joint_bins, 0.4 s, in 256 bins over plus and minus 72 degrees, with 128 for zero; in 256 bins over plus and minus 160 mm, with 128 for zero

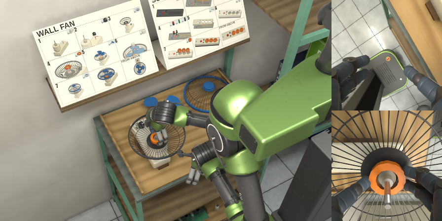R joints -56 34 68 -30 -76 -129, 479 270 1021, -1 0 -100, -100 -9 0, 46, tips 0 -32 145, 12 31 146, -12 30 146. L joints -2 -42 143 13 -68 139, 265 223 997, 3 21 -98, 79 -61 -10, 51, tips 0 35 145, 12 -34 147, -12 -34 147. Torso joints 758. Base. Camera -407 675 2354, 57 -29 -77, -47 -88 -1

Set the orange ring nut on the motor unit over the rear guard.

128 151 87 123 91 205 63 128 127 128 128 129 128 128 128 128 128 128 128 128 128 128 105 128 128 128 128 128 128 128 128 128 128 128 128 128
